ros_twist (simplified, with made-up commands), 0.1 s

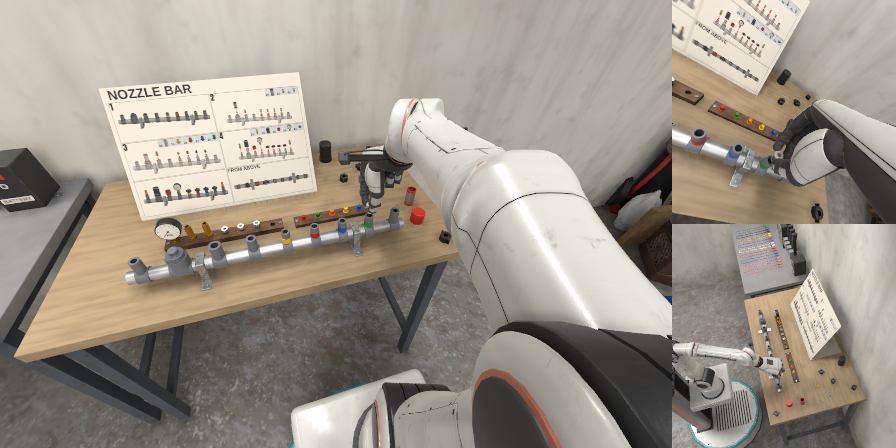R 520 -106 145, 0 0 -100, 98 -17 0, 9, tips 22 49 176, 34 82 178, 9 76 177, -15 59 85, -31 58 77. Base. Camera 19 133 597, 69 -20 -70, -28 -96 0

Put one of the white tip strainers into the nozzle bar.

twist: {linear: {x: -0.006, y: 0.005, z: -0.043}, angular: {x: 0.00, y: 0.00, z: 0.00}}
gripper: {position: 0.000}
thumb: {thumb_x: 0.000, thumb_y: 0.000, thumb_z: 0.000}
index: {index_x: 0.000, index_y: 0.000, index_z: 0.000}
middle: {middle_x: 0.000, middle_y: 0.000, middle_z: 0.000}
ring: {ring_x: 0.000, ring_y: 0.000, ring_z: 0.000}
little: {little_x: 0.000, little_y: 0.000, little_z: 0.000}
cmd_vel: {linear: {x: 0.000, y: 0.000}, angular: {z: 0.00}}
